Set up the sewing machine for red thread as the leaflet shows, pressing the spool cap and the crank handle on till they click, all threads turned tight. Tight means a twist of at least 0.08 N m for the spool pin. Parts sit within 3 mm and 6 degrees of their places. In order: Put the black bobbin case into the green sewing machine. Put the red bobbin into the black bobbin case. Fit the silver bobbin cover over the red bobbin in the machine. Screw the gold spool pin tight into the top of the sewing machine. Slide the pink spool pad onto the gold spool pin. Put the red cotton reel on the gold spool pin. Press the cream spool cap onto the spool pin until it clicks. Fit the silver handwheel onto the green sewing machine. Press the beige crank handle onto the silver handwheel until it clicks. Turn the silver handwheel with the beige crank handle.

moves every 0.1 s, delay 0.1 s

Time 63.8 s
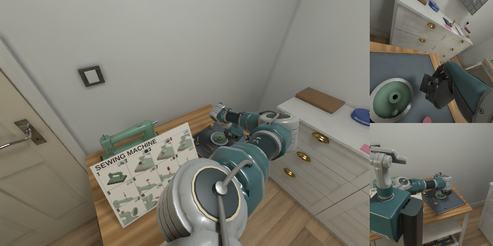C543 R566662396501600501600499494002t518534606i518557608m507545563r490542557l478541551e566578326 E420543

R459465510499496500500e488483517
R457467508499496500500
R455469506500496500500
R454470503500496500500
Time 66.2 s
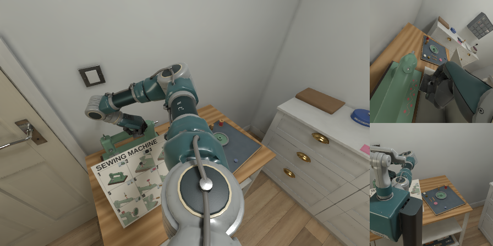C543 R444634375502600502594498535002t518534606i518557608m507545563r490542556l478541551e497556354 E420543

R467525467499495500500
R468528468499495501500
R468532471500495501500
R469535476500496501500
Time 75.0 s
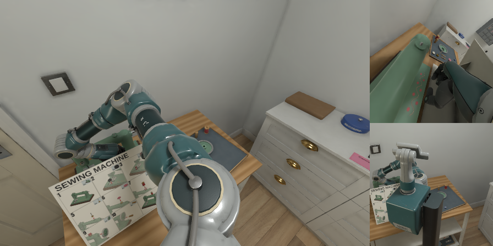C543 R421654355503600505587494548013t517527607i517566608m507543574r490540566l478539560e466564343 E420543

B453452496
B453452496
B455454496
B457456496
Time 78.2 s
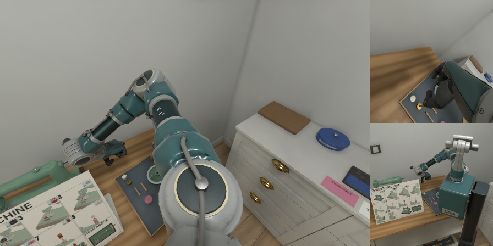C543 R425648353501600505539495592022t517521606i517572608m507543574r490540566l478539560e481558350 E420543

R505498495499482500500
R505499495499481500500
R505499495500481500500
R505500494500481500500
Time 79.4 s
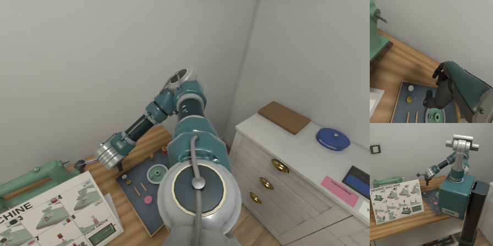C543 R430649347500600503458497590022t517521606i517572608m507543574r490540566l478539560e505560354 E420543

R503505494499481500500
R503505494500481500500
R504506494500482500500
R504507494499482500500
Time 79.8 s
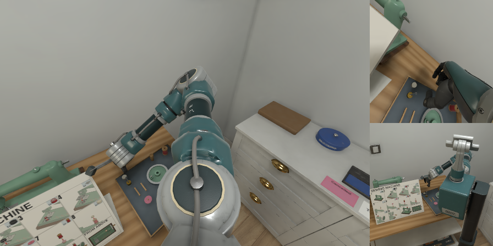C543 R431652345499600503434498575022t517521606i517572608m507543574r490540566l478539560e512559354 E420543

R503506495499481500500
R503506495499481500500
R503507495499481500500
R503508496499481500500
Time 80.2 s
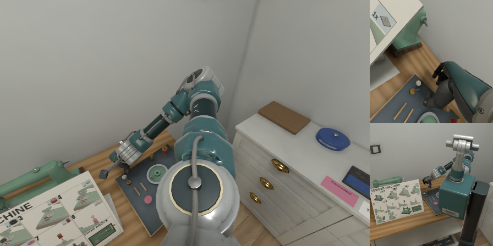C543 R432655343499600501416499554022t517521606i517572608m507543574r490540566l478539560e517559354 E420543

R502508496499481500500
R502511496500482500500
R503515496500483500500
R502522496499487500500
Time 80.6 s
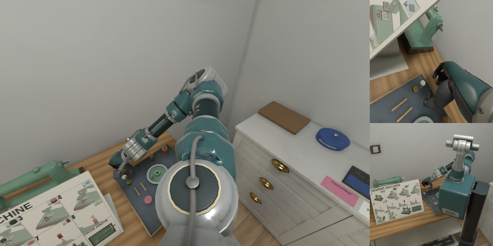C543 R433659342500600501404500528022t517521606i517572608m507543574r490540566l478539560e518559354 E420543

R501527497499492500500
R501522498
R501513499
R501504499
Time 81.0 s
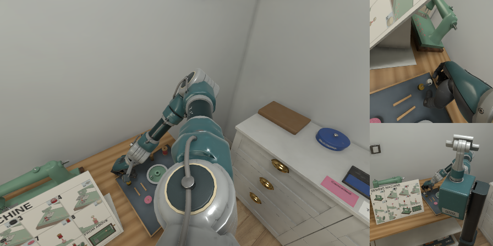C543 R433668341500600500401500515022t517521606i517572608m507543574r490540566l478539560e512561354 E420543

hold
hold
hold
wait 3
R500499499
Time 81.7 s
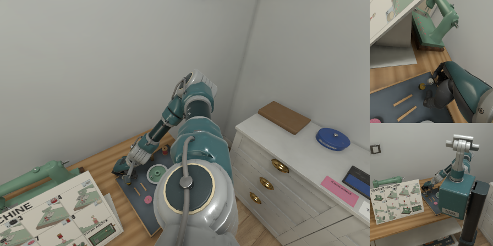C543 R433670341500600500401500515022t517521606i517572608m507543574r490540566l478539560e511562354 E420543

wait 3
R499510499
R498521500501500500500
R498529500
R499531499
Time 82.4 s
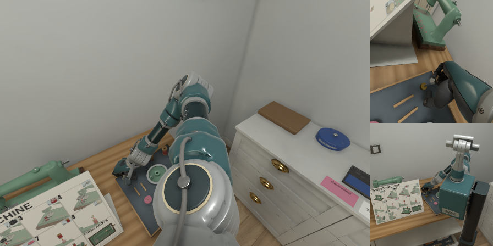C543 R432675341500600500401500515022t517521606i517572608m507543574r490540566l478539560e507564354 E420543

R500523498
R501513498
R501504499
hold
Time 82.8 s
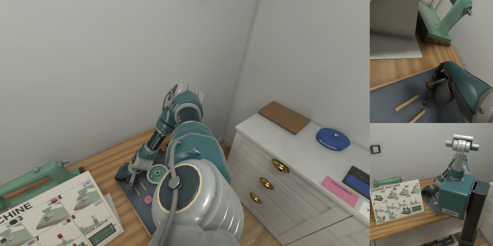C543 R432685341500600500401500515022t517521606i517572608m507543574r490540566l478539560e502570353 E420543

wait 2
Rt500503500i500497500
R500499499t501505500i501495500
Ri501495500
Ri501495500
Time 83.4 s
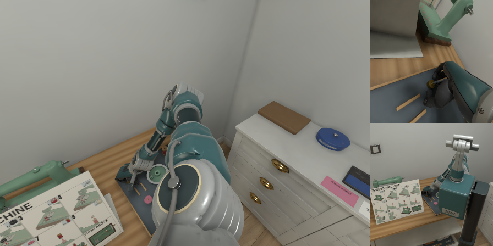C543 R432685341500600501401500515018t517523607i517570608m507543574r490540566l478539560e502570353 E420543

Rt500502500i500495500
Rt500502500i500495500
Rt500503500i501495500
Rt500503500i501495500
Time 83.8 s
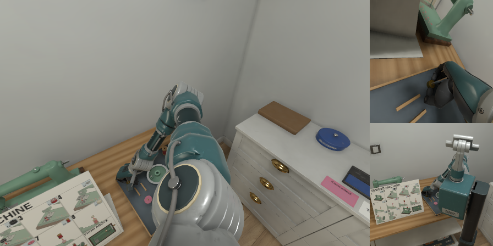C543 R432685341500600501401500515012t517527607i518563608m507543574r490540566l478539560e502570353 E420543

Rt500500499i500499499
Rt500502499i500497498m500500499r500500499l501500499
Rt501505498i501495497m500500497r500500497l501500497
hold
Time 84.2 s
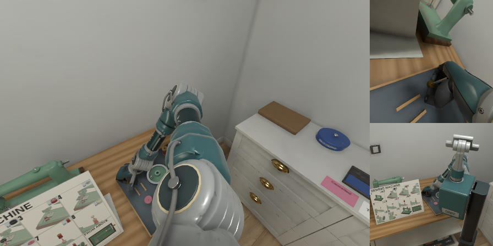C543 R432685341500600501401500515010t517528606i518562608m507543574r490540566l479539560e502570353 E420543

Rt500506498i501493497m500500497r500500497l501500497
Ri501492497m500500497r500500497l501501497
Rm500500497
Rm500500497r500500497l500500498
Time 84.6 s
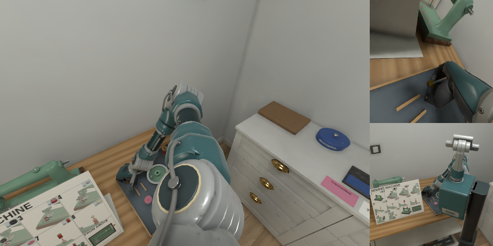C543 R432685341500600501401500515008t518530607i518561608m507543570r490540562l479539556e502570353 E420543

Rm500500497r500501497l500500498
R501498499
R500490499t500505497m500500497r500501498l500501498
R498479499
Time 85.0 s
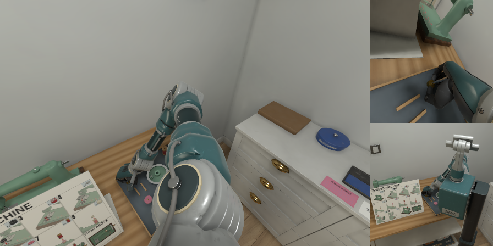C543 R432685341500600501401500515008t518530607i518561608m507543566r490541558l479540553e502570353 E420543

R491468498500503500500
R483462498500507500500m500501499r499501499l500501499
R475461496500509500500
R469462495500511500500
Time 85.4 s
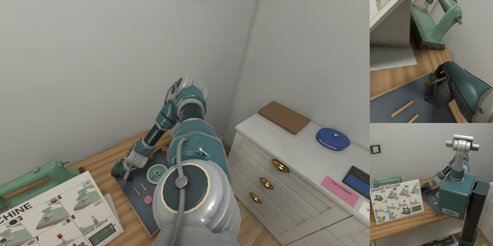C543 R428673341500600501402500520008t518530607i518562608m507544564r490541557l479541552e505564354 E420543

R465463494500512500500m500501499r500501499
R464464495500512500500
R463465495501512500500
R462466494501511500500
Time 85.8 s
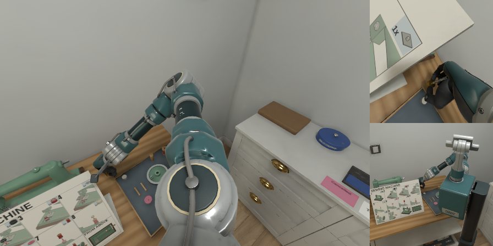C543 R416660339500600500406500534008t518530607i518562608m507545563r490542556l478541551e501562354 E420543

R461467493501511500500e468492496
R461468493500512500500e466491494
R460469494501512500500e464491492
R460471494501512500500
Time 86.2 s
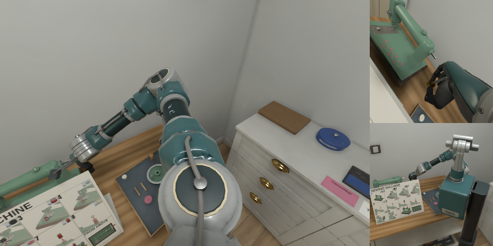C543 R397644337500600501415500552008t518530607i518562608m507545563r490543556l478541551e488559352 E420543

R458471493501512500500
R458472492500513500500
R457474492501513500500
R456475492501514501500e455492475
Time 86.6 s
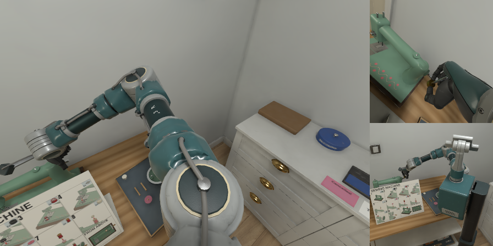C543 R380632334501600501425500567008t518530607i518562608m507545563r490543556l478541551e472555346 E420543

R455479491501515501500e454492470
R457485491501516500500
R470502493501512500500
R485516496501507501500
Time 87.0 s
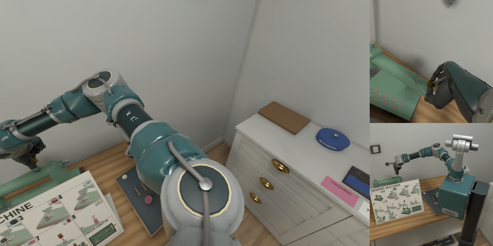C543 R363624332500600501439499580008t518530607i518562608m507545563r490543556l478541551e453553334 E420543

R496518499
R500511499
R501504499500500500500
hold
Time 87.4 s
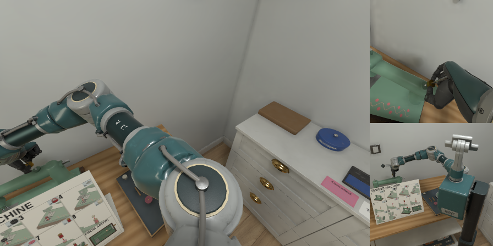C543 R356630330500600502447499585008t518530607i518562608m507545563r490543556l478541551e448557329 E420543

hold
hold
R502499499
hold
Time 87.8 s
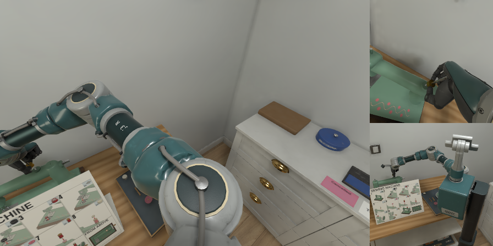C543 R356630330501600501447499585008t518530607i518562608m507545563r490543556l478541551e447558329 E420543

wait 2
R501500499
R501502499
R501504500
R501505500501500501500
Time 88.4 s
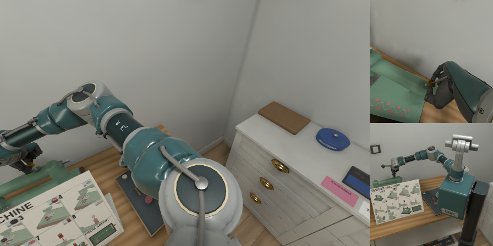C543 R356631331501600501447499585008t518530607i518562608m507545563r490543556l478541551e447558329 E420543

R500505500
R501505500
R501504500
R501505500501500501500
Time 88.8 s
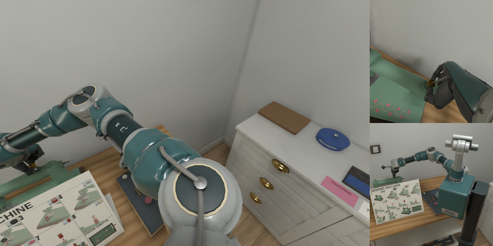C543 R356633331500600502447498585008t518530607i518562608m507545563r490543556l478541551e447559329 E420543

R501505499
R501505498
R501504499
R501502499
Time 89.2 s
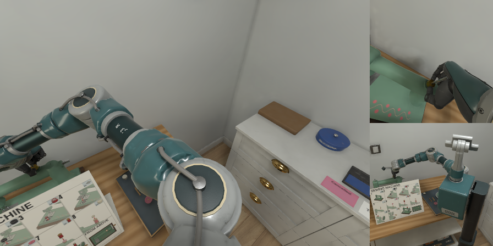C543 R356636331499600503447497585008t518530607i518562608m507545563r490543556l478541551e447561329 E420543

R501499499
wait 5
Rt500507498i501494498m500500501
Rt500501499i500501499m500500502r500500501l500500501
Rt500497500i500505500r500499502l500499502
Rt498498500i503504500m500500503r500499503
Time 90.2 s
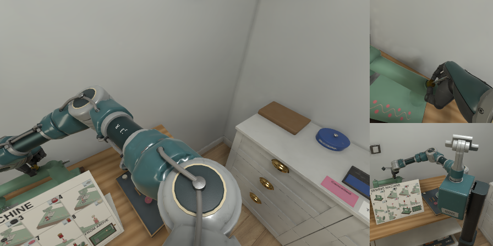C543 R356636331499600503447497585009t518530607i518562609m507545563r490543556l478541551e447561329 E420543

Rt493499500i508501500l501499502
Rt489501500i511497500r500500502l501500502
Rt489502500i510496500m500500502
Rt494504500i504495500r500500502
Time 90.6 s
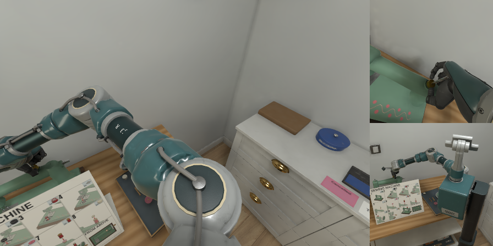C543 R356636332499600503447497585012t511529607i525565609m507545566r490541559l479540554e447561329 E420543

Rt501507499i499493498l500500501
Rt505510498i494491497
Rt507507498i495492497m500500501
hold
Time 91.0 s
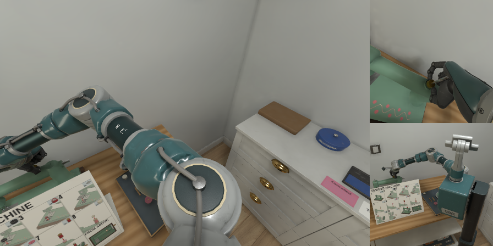C543 R356636332499600503447497585003t507534606i528559608m507545568r490542561l478540555e447561329 E420543

Rt507505498i496494497
Rt507505497i495494496r500500501l501500501
Rt507505497i494494496
Rt508506496i495494496
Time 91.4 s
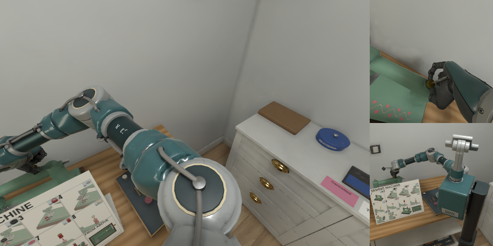C543 R356636332499600503447497585004t509533607i527559609m507545569r490542561l478540555e447561329 E420543

Rt508506496i495493496
Rt508506496
hold
Rt504499499i499499499
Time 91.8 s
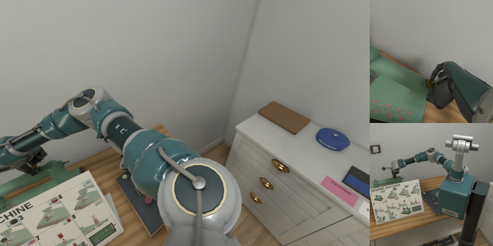C543 R356636331499600503447497585007t516532607i519562609m507545569r490542562l479540556e447561329 E420543

Rt503498499i499502499
Rt502497499i499504499m500500501
Rt500498500
Rt494499500i504502500
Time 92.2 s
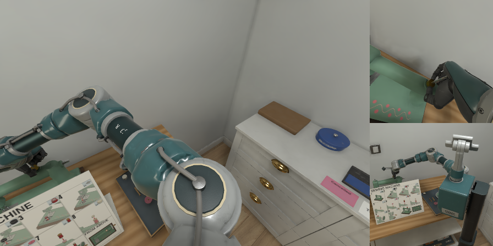C543 R356636331499600503447497585011t519529607i518564608m507545569r490542562l479540556e447561329 E420543

Rt489501500i510499500
Rt487502500i512496500
Rt491503500i508495500
Rt498506499i502493499
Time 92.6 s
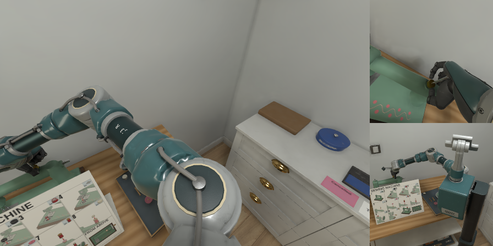C543 R356636332499600503447497585011t509529607i527565608m507545569r490542562l479540556e447561329 E420543

Rt504509498i496491498
Rt506510498i494491497
Rt506506499
Rt507505498
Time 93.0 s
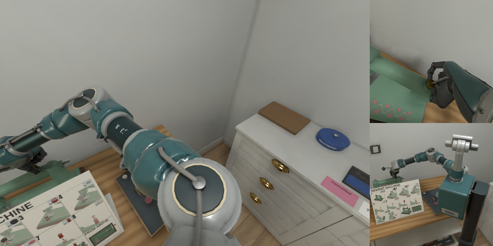C543 R356636331499600503447497585003t507534606i528558608m507545569r490542562l479540556e447561329 E420543

Ri495494497
Rt508505497
Rt508505497i495494496
Rt508506496i495493496
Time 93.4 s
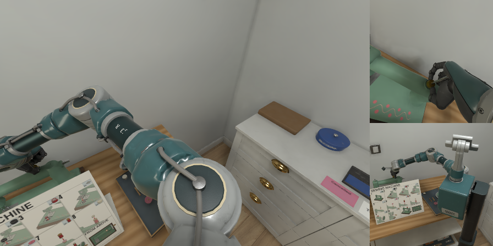C543 R356636331499600503447497585005t509533607i526560609m507545569r490542562l479540556e447561329 E420543

Rt508506496
Rt507506496i497492496
hold
Rt502499499i499500499
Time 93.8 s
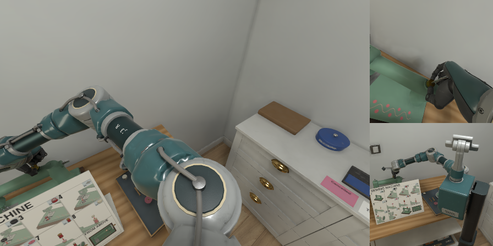C543 R356636332499600503447497585007t516532607i519562609m507545569r490542562l479540556e447561329 E420543

Rt502497499i500504499
Rt501497500
Rt497498500i503503500
Rt491500500i508500500
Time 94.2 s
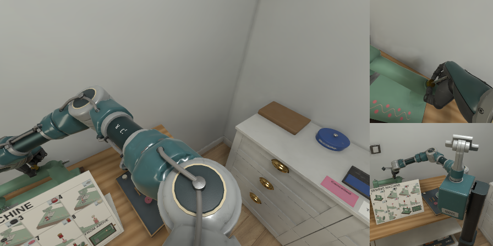C543 R356636332499600503447497585012t520528607i518565608m507545569r490542562l479540556e447561329 E420543

Rt487502500i511497501
Rt488503500i509496500
Rt495505499i504494499
Rt502508499i498492498
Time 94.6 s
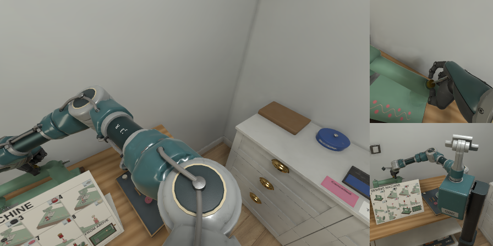C543 R356636332499600503447497585010t507529607i529564609m507545569r490542562l479540556e447561329 E420543

Rt506510498i495490497
Rt507507499
Ri496494497
Rt507505498i495494497
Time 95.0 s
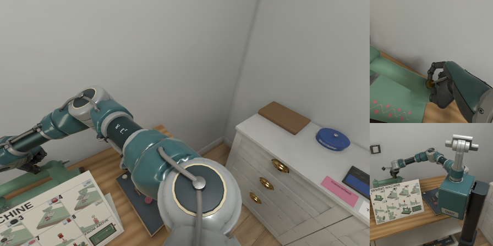C543 R356636332499600503447497585003t508534607i528559609m507545569r490542562l479540556e447561329 E420543

Rt507505497
Rt508505496i494494496
Rt509506496
Rt509506496i495493496
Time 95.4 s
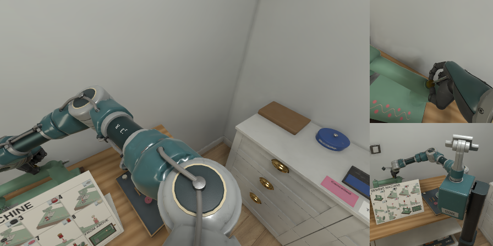C543 R356636332499600503447497585005t511533607i524561609m507545569r490542562l479540556e447561329 E420543

Rt508506496
Rt507507496i498492496
Rt503499499i498499499
Rt503498499i499502499
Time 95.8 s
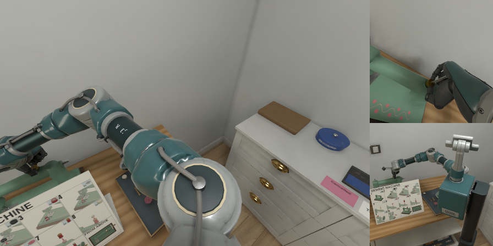C543 R356636332499600503447497585008t517531607i519562609m507545569r490542562l479540556e447561329 E420543

Rt502497499i499504499
Rt499498500i501503500
Rt493499500i506501500
Rt488501500i510498500
